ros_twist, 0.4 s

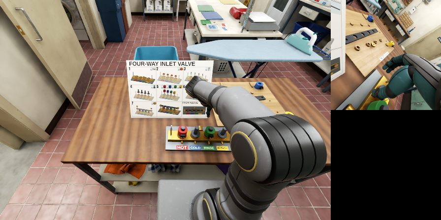R 421 -64 987, -1 -9 -100, 16 -98 9, 52, tips 12 7 105, 20 71 106, 6 72 106. Base. Camera 17 160 1481, 65 0 -76, 1 -100 0

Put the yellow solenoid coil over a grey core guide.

twist: {linear: {x: 0.102, y: -0.041, z: -0.013}, angular: {x: 0.08, y: 0.01, z: 1.22}}
gripper: {position: 0.053}
thumb: {thumb_x: 0.000, thumb_y: 0.000, thumb_z: 0.000}
index: {index_x: 0.000, index_y: 0.000, index_z: 0.000}
middle: {middle_x: 0.000, middle_y: 0.000, middle_z: 0.000}
cmd_vel: {linear: {x: 0.000, y: 0.000}, angular: {z: 0.000}}
